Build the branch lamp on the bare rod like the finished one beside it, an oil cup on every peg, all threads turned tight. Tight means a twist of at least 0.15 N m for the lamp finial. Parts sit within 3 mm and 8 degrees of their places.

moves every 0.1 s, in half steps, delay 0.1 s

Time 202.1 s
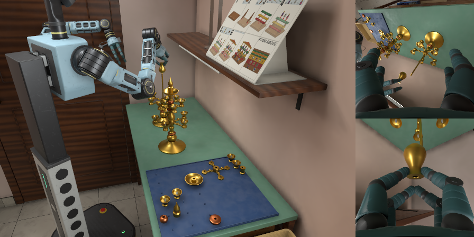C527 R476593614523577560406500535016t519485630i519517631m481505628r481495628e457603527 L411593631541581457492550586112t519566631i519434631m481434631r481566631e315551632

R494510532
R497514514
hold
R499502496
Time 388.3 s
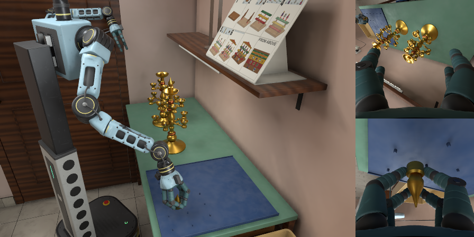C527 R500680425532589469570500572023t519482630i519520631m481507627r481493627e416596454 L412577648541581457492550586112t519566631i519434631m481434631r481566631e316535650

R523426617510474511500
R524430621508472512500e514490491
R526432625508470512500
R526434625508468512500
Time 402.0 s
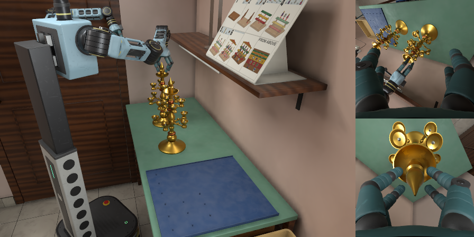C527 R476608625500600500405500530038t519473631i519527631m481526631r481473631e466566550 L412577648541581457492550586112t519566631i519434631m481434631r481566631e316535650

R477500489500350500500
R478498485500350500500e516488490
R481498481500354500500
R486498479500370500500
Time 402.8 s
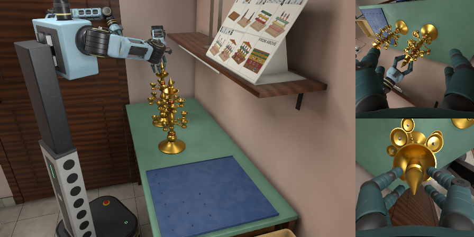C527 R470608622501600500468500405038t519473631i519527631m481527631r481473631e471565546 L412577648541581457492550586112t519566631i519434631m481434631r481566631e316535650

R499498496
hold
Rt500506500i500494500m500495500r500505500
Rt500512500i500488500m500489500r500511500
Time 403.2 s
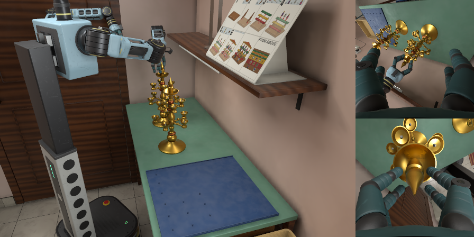C527 R470608622501600500472500404038t519473631i519527631m481526631r481473631e471565546 L412577648541581457492550586112t519566631i519434631m481434631r481566631e316535650

R499498496501502502500t500512500i500488500m500489500r500511500
Ri500489499m500489500r500511500
R499500496500502500500t500503498i500493497m500497498r500503498
R499500496500502500500t500508496i500485494m500492496r500508496
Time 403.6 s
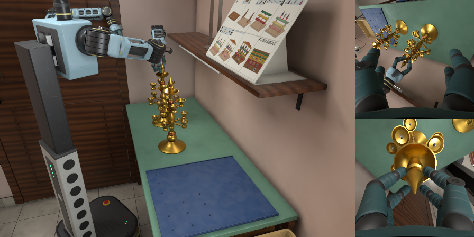C527 R470608622500600500471500404026t519480632i519521632m481515631r481485631e471565546 L412577648541581457492550586112t519566631i519434631m481434631r481566631e316535650

R499500496500506500500t500512494i500480491m500488493r500512493
R501498502500530500500m500489495r500511495
R504498505500558500500t500515495i500479492m500491496r500509496
R508498510500592500500m500495498r500505498
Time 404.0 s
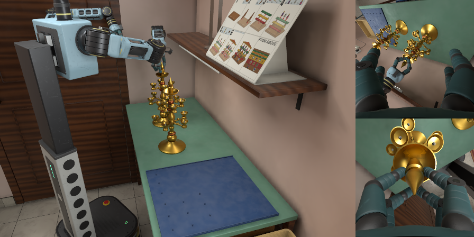C527 R470608622500600500463500407024t519480630i519520631m481507626r481493626e471565546 L412577648541581457492550586112t519566631i519434631m481434631r481566631e316535650

R510498511500616500500
R516498509500632500500
R517498507500638500500
R520498503500640500500
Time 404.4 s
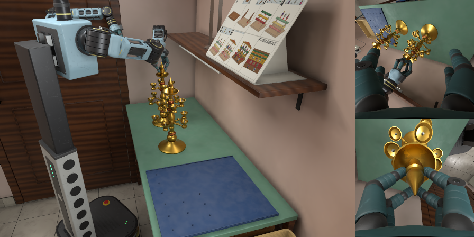C527 R472608625500600500413499451023t519481630i519520631m481506626r481494626e468565549 L412577648541581457492550586112t519566631i519434631m481434631r481566631e316535650

R521498499499640498500
R521498494499640498500
R519498489501640497500
R518498485502638499500
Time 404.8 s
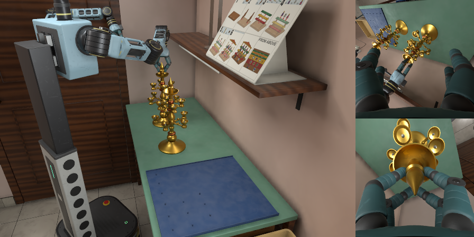C527 R476608625500600499405500531023t519481630i519520631m481506626r481494626e466566550 L412577648541581457492550586112t519566631i519434631m481434631r481566631e316535650

R515498482500638500500e504510492
R513498478500638500500
R508498476500640500500
R504498475500640500500
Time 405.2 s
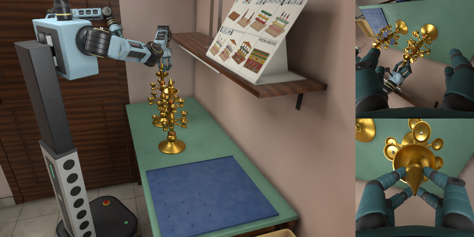C527 R479608623500600500457500590023t519480630i519520631m481506626r481494626e467569549 L412577648541581457492550586112t519566631i519434631m481434631r481566631e316535650

R499498475500640500500
R495498474500640500500
R491498476500640500500
R487500477501640502500
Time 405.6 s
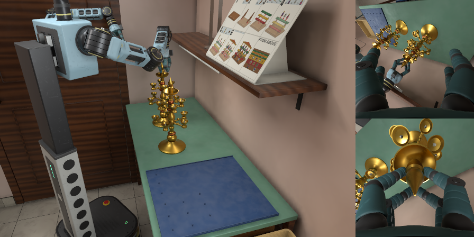C527 R479608619500600500538500593023t519480630i519520631m481506626r481494626e467574546 L412577648541581457492550586112t519566631i519434631m481434631r481566631e316535650

R484498480501640502500e495518493
R480498486500640500500e510498488
R479498488500636500500e525480487
R480498492500620500500e528474488
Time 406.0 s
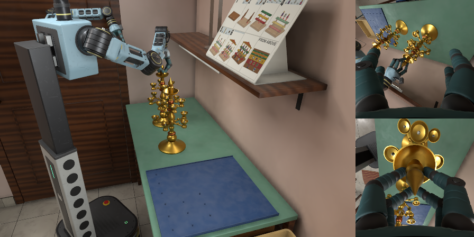C527 R476608616501600500594499535023t519481630i519520631m481506626r481494626e466578544 L412577648541581457492550586112t519566631i519434631m481434631r481566631e316535650

R483498495501598502500e524474491
R490498497501564502500e516480496
hold
hold
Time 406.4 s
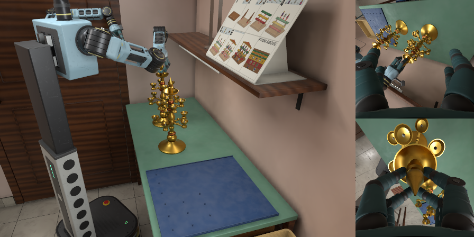C527 R473609616500600500598500482023t519481630i519520631m481506626r481494626e470574542 L412577648541581457492550586112t519566631i519434631m481434631r481566631e316535650

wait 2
Rt500507498i500489496m500498499r500502499
R501498496500498500500t500501500i500501500m500499500r500499500e504490501
Rt500498500i500502500m500502500r500498500e508486499
R501498496500492500500t500496500i500504500m500504500r500496500
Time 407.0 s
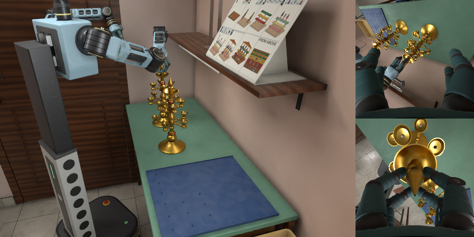C527 R473608616500600500598500480024t518480631i519520631m481506626r481493626e470574542 L412577648541581457492550586112t519566631i519434631m481434631r481566631e316535650

R507498495500470500500t500492500i500506500m500512502r500489502
R511498496500440500500t500492500i500506500m500515504r500486504
R516500496500404500500t500496500i500503500m500515504r500486504
R518500502500376500500m500511503r500489503
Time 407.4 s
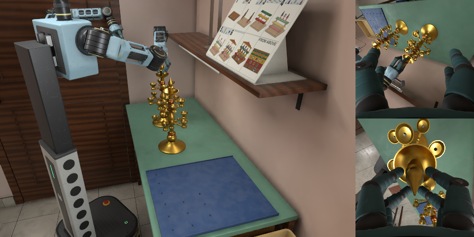C527 R474608616500600500600500496037t518473631i519526631m481515628r481485628e472572541 L412577648541581457492550586112t519566631i519434631m481434631r481566631e316535650

R519498506500360500500t500501500e508468506
R519498510500356500500m500504501r500496501e505466509
R517498513500354500500
R512498515501354502500
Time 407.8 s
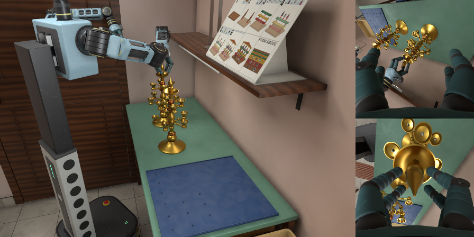C527 R477609617500600500575500566039t518472631i519527631m481525631r481475631e473567542 L412577648541581457492550586112t519566631i519434631m481434631r481566631e316535650

R507498519501354502500r500499500
R500498519502354499500
R497498520502354499500
R492498518502354499500
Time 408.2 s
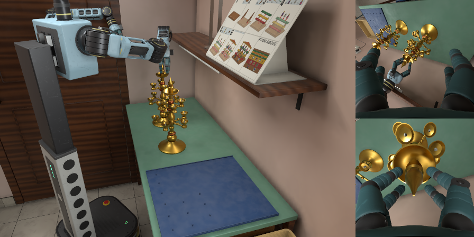C527 R479608621500600500499500600039t518472631i519527631m481526631r481474631e472563545 L412577648541581457492550586112t519566631i519434631m481434631r481566631e316535650

R486498515500354500500
R483498512500354500500e488480515
R480500509500354500500
R480498505502356499500
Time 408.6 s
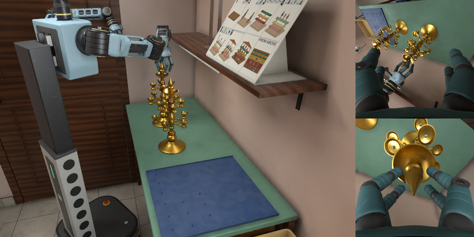C527 R477608624500600500423500564039t518473631i519527631m481527631r481473631e470561548 L412577648541581457492550586112t519566631i519434631m481434631r481566631e316535650

R477498500502356499500
R476498494502358499500
R480500490500372500500
R485498488500396500500
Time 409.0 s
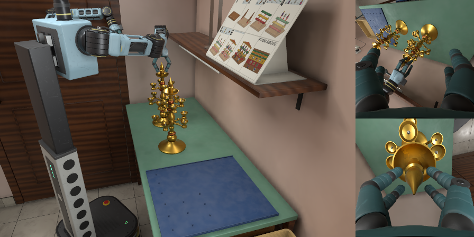C527 R474608626500600500401500484039t518473631i519527631m481527631r481473631e470559549 L412577648541581457492550586112t519566631i519434631m481434631r481566631e316535650

R490498491500434500500
hold
hold
hold
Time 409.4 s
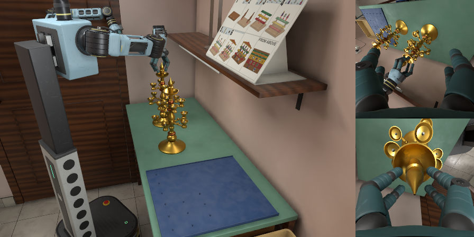C527 R472608625500600500420500441039t518473631i519527631m481527631r481473631e471559548 L412577648541581457492550586112t519566631i519434631m481434631r481566631e316535650

hold
Rt500511500i500487499m500488500r500511500
R501498496
R501498496500502500500t500512500i500487499m500488500r500512500
Rt500501499i500497499m500498499r500502499
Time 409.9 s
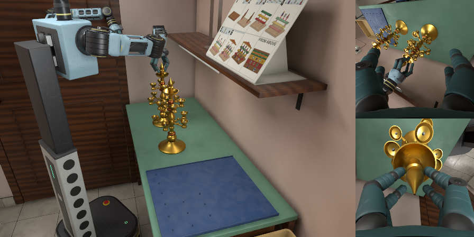C527 R472608625500600500420500440026t518479631i519521631m481520631r481479631e471559548 L412577648541581457492550586112t519566631i519434631m481434631r481566631e316535650

R501500496500502500500t500506497i500489496m500494497r500506497
R501500496500508500500t500510495i500482492m500488494r500512494
R506500498500532500500t500512496i500480492m500486494r500514494e496494506
R511498500500562500500t500514496i500479492m500488495r500512495
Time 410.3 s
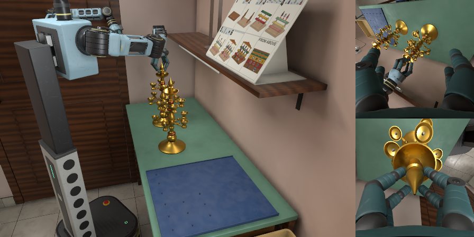C527 R472608625500600500419500442024t518480631i519520631m481512629r481487629e471559548 L412577648541581457492550586112t519566631i519434631m481434631r481566631e316535650

R515498501500598500500
R521498499500626500500
R524498496500642500500m500495498r500505498
R524498491500648500500
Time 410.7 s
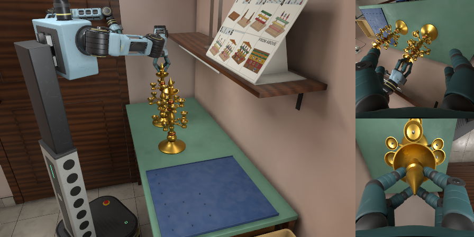C527 R474608625500600500401500487023t518481631i519520631m481506626r481493626e470559549 L412577649541581457492550586112t519566631i519434631m481434631r481566631e316535650

R522500486500650500500e502504495
R519500481500650500500
R515498478500650500500
R510498475500650500500
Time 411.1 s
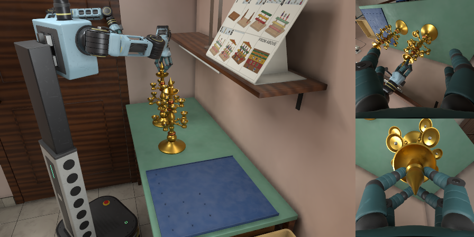C527 R478609624500600500426500568023t518481631i519520631m481506627r481493626e471560548 L412577648541581457492550586112t519566631i519434631m481434631r481566631e316534650

R505498473500650500500
R501498472500650500500e510518481
R497500473500650500500e508518482
R491500474500650500500e507520485
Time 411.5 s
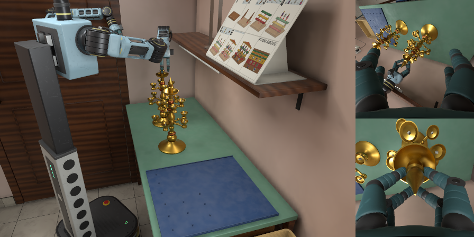C527 R479609620500600500506500600023t518481631i519520631m481506627r481493626e473564544 L412577648541581457492550586112t519566631i519434631m481434631r481566631e316535650

R486500478500650500500e500524489
R482498481500650500500e497526491
R479500484501650502500e494524496
R477500489501650502500
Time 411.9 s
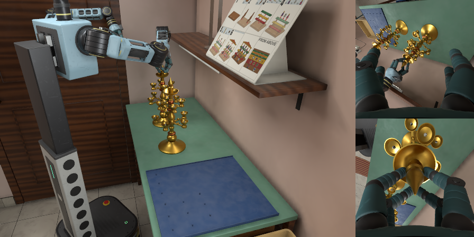C527 R477609617500600500581500559023t518481631i519520631m481506627r481493626e473568541 L412577648541581457492550586112t519566631i519434631m481434631r481566631e316535650

R477500495501650502500
R477498500500652500500e485514512
R479498506500652500500e486506514
R480500509500648500500e483504519
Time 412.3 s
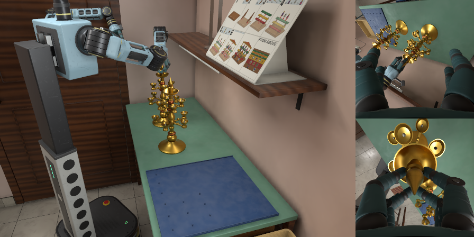C527 R473609616500600500597500475023t518480631i519519631m481506627r481493626e472572541 L412577648541581457492550586112t519566631i519434631m481434631r481566631e316535650

R485500512500630500500e480506520
R491500510500606500500
R496498506500568500500
hold
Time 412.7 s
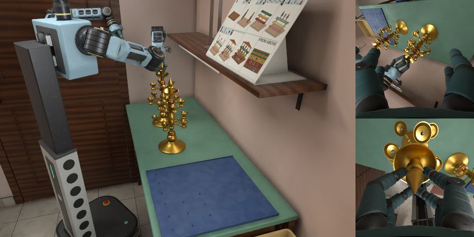C527 R470609618500600500550500413023t518480631i519520631m481506627r481493626e469573544 L412577648541581457492550586112t519566631i519434631m481434631r481566631e316535650

hold
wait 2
Rt500507498i500489497m500497499r500503499
R501500496500498500500t500499500i500499500m500499500r500499500
Rt500498500i500502500m500502500r500498500
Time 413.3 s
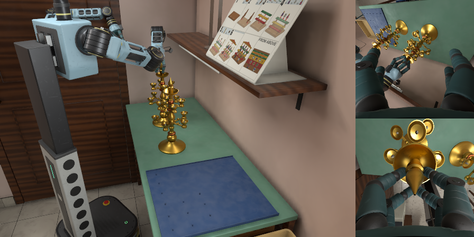C527 R470609619500600500537500407023t518480631i519520631m481506627r481493626e468574545 L412577648541581457492550586112t519566631i519434631m481434631r481566631e316535650

R502500495500492500500t500496500i500504500m500504500r500496500
R503500490500468500500t500492500i500508500m500514502r500488502
R506498487500438500500t500492500i500507499m500516503r500486503
R509498484500400500500t500497500i500504499m500515503r500486503
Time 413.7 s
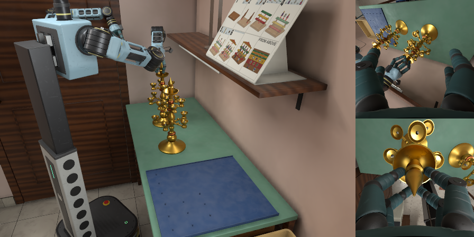C527 R470609619500600500542499409032t518476631i519524632m481510627r481489627e468573544 L412577648541581457492550586112t519566631i519434631m481434631r481566631e316535650

R513498483501374502500m500510503r500490503
R517498483501358502500m500506502e524478483
R523498487501352502500m500504501r500496501e521474488
R525498493500350500500e518470491
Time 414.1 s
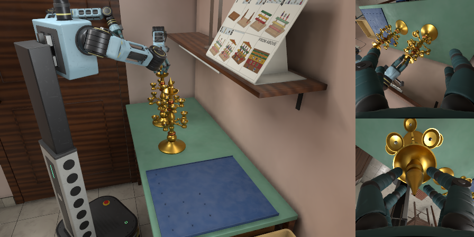C527 R472609616500600500589500455039t518472631i519527631m481525631r481475631e471572542 L412577648541581457492550586112t519566631i519434631m481434631r481566631e316535650

R525498498500350500500
R522498503502350499500
R520500508500350500500
R517498513502350499500
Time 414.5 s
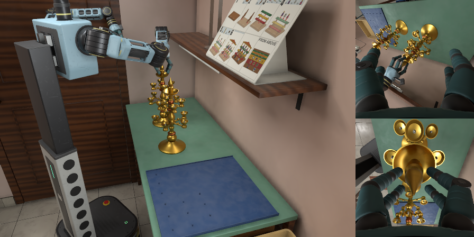C527 R477609616500600500592500540039t518473631i519527631m481527631r481473631e474567541 L412577648541581457492550586112t519566631i519434631m481434631r481566631e316535650

R512500517500350500500
R509498518500350500500
R503498520500350500500
R497498520500350500500e487474522
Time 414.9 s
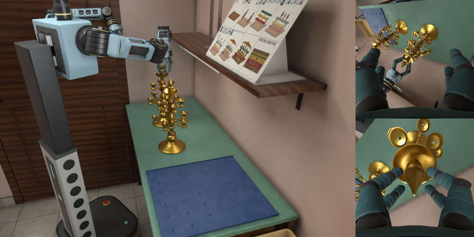C527 R479609619500600500527500596039t518473631i519527631m481527631r481473631e473563543 L412577648541581457492550586112t519566631i519434631m481434631r481566631e316535650

R492498520502350499500
R489498517502350499500
R484498514502350499500
R480500509500350500500
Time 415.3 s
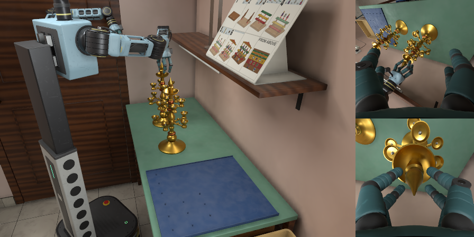C527 R478609624500600500442500582039t518473631i519527631m481527631r481473631e472560547 L412577648541581457492550586112t519566631i519434631m481434631r481566631e316535650

R479500506500350500500
R477498500500350500500e496490506
R477498495502354499500e503490501
R480498490502370499500
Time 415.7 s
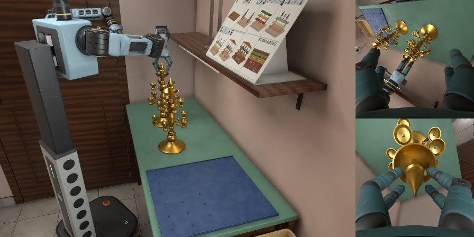C527 R475609625500600500400500507039t518473631i519527631m481527631r481473631e470559549 L412577648541581457492550586112t519566631i519434631m481434631r481566631e316535650

R483498489500394500500
R490498489500432500500
hold
hold
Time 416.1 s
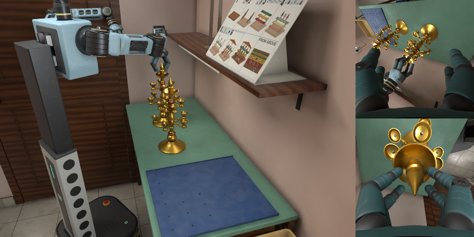C527 R472609625500600500417500444039t518473631i519527631m481527631r481473631e471558548 L412577648541581457492550586112t519566631i519434631m481434631r481566631e316535650

hold
hold
Rt501512500i500489500m500488500r500512500
R499500496500502500500
Rt500512500i500489500m500488500r500512500
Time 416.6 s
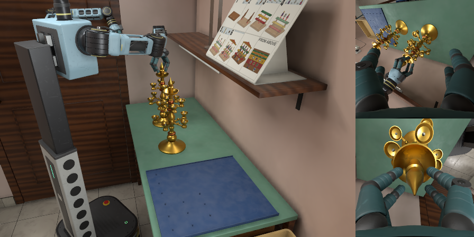C527 R472609624500600500420500440038t518473631i519527631m481527631r481473631e472558547 L412577648541581457492550586112t519566631i519434631m481434631r481566631e316535650

R499500496500502500500t500500499i500499500m500494500r500505500
R499500496500502500500t500499499i500501500m500495500r500505500
R501500497500508500500t500508497i500491497m500494497r500506497
R504500499500532500500t500514496i500484495m500488495r500512495
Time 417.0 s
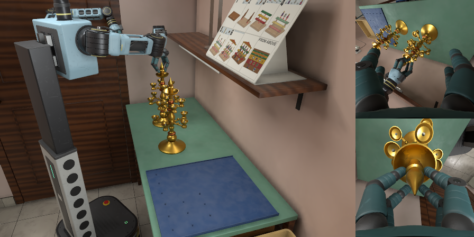C527 R472609624500600500419500441028t519478632i519522632m481514631r481485631e471558548 L412577648541581457492550586112t519566631i519434631m481434631r481566631e316535650

R509498501500562500500t500518495i500478492m500483492r500516492
R513498502500600500500t500516495m500487494
R519498500500626500500
R521498494502642499500r500509496e498502505
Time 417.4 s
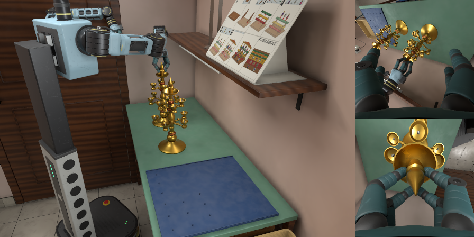C527 R473609625500600499405500468024t519481631i519521631m481506628r481494627e470558548 L412577649541581457492550586112t519566631i519434631m481434631r481566631e316535650

R522498490502648499500
R521498486500650500500
R517498483500650500500
R514498480500650500500e507508489
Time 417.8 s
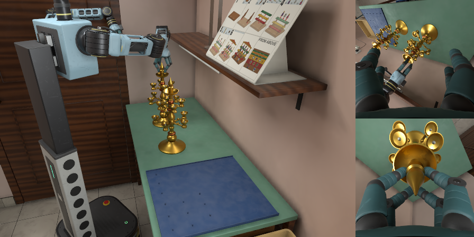C527 R477609625500600500413500550024t518481631i519521631m481506628r481494628e471559548 L412577648541581457492550586112t519566631i519434631m481434631r481566631e315535650

R510498475500650500500e511512483
R506498475500650500500e512510481
R501500474500650500500
R497500473500650500500
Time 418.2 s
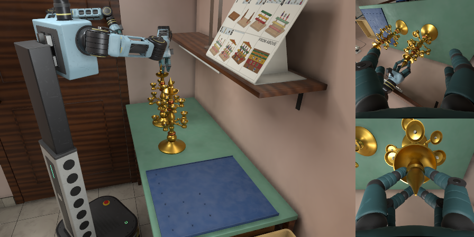C527 R479609621500600500483500599024t518481631i519521631m481506628r481494628e473561545 L412577648541581457492550586112t519566631i519434631m481434631r481566631e316535650

R491498476500652500500
R486498478500652500500
R482498481500652500500
R480500486500650500500e497520492
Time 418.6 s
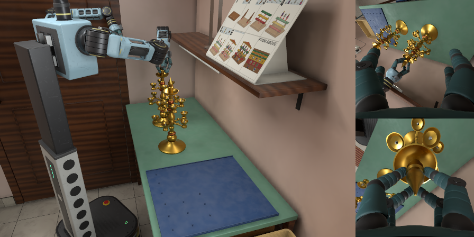C527 R478609617500600500566500575024t518481631i519521631m481506628r481494628e474565542 L412577648541581457492550586112t519566631i519434631m481434631r481566631e316535650

R480500490500650500500
R477498495500650500500
R478500499500650500500
R479500506502650499500
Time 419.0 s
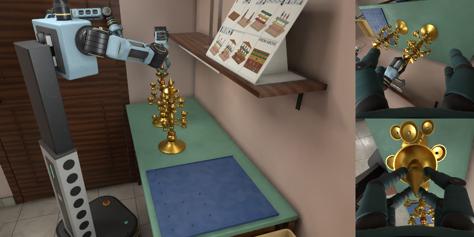C527 R475609616500600500600500508024t518481631i519521631m481506628r481494628e473569541 L411577648541581457492550586112t519566631i519434631m481434631r481566631e316535650

R482500509502648499500
R486498509500632500500e479510518
R490500508500608500500
R495500504500568500500
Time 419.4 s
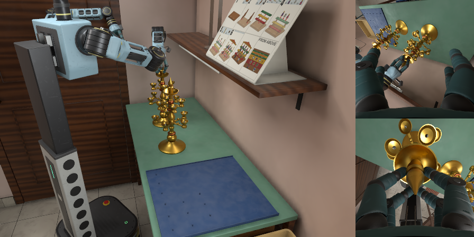C527 R471609618500600500563500422024t518481631i519521631m481506628r481494628e469573543 L412577648541581457492550586112t519566631i519434631m481434631r481566631e316535650

hold
hold
hold
hold
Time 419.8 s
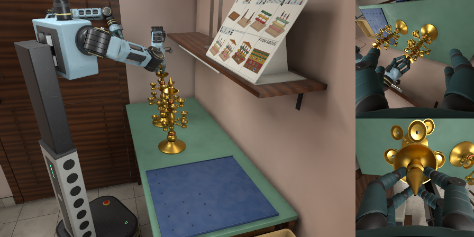C527 R470609619500600500537500407024t518481631i519521631m481506628r481494628e468574544 L412577649541581457492550586112t519566631i519434631m481434631r481566631e316535650

Rt500507498i500489497m500496498r500504498
R500498494500498500500t500499500i500499500m500501500r500501500
Rt500498500i500502500m500502500r500498500
R502500493500492500500t500496500i500504500m500504500r500496500
R504500492500468500500t500492499i500510499m500514501r500485501
R506500487500436500500t500491499i500508499m500516502r500484502
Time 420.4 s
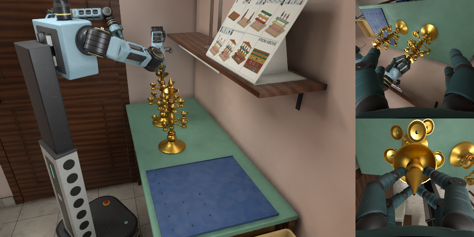C527 R470609619500600500538500408029t519478632i519523631m481508628r481492628e468574544 L412577648541581457492550586112t519566631i519434631m481434631r481566631e316535650

R509498484500400500500t500495500i500503500m500515503r500485503
R513498483500374500500t500499500i500499500m500510502r500490502
R520498484500358500500t500502500e522476486
R521498488500352500500t500502500e521472488
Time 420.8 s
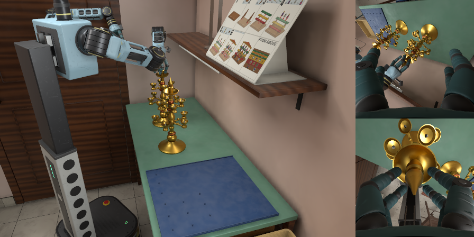C527 R472609617500600500577500437042t519471631i519529631m481524631r481476630e471572542 L412577648541581457492550586112t519566631i519434631m481434631r481566631e316535650

R525498493500350500500m500502500
R525498498500350500500
R523498505500350500500r500499500
R520498508500350500500
